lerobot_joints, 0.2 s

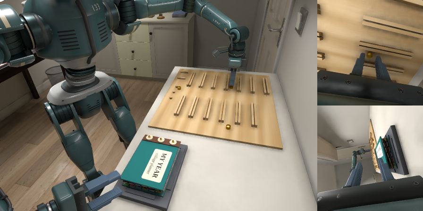R joints 81 41 -123 51 20 78 -37, 557 -209 105, 7 99 -14, 5 -14 -99, 40. L joints 98 74 -117 85 -86 70 38, 435 494 44, 1 -1 -100, -47 88 -1, 27. Torso joints 422. Base. Camera 863 -327 521, -63 54 -56, 68 73 -6
{"right_j1.pos": 80.6, "right_j2.pos": 40.8, "right_j3.pos": -123.0, "right_j4.pos": 50.6, "right_j5.pos": 19.9, "right_j6.pos": 77.9, "right_j7.pos": -37.0, "right_grip.pos": 36, "left_j1.pos": 97.5, "left_j2.pos": 74.5, "left_j3.pos": -117.1, "left_j4.pos": 85.3, "left_j5.pos": -85.9, "left_j6.pos": 69.8, "left_j7.pos": 37.5, "left_grip.pos": 24, "t1.pos": 422.3, "forward.pos": 0.0, "left.pos": 0.0, "turn_left.pos": 0.0}

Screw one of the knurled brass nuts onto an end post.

{"right_j1.pos": 80.6, "right_j2.pos": 40.8, "right_j3.pos": -123.0, "right_j4.pos": 50.6, "right_j5.pos": 19.9, "right_j6.pos": 78.0, "right_j7.pos": -37.0, "right_grip.pos": 36, "left_j1.pos": 95.3, "left_j2.pos": 73.3, "left_j3.pos": -117.5, "left_j4.pos": 84.0, "left_j5.pos": -85.6, "left_j6.pos": 67.4, "left_j7.pos": 37.6, "left_grip.pos": 24, "t1.pos": 422.4, "forward.pos": 0.0, "left.pos": 0.0, "turn_left.pos": 0.0}
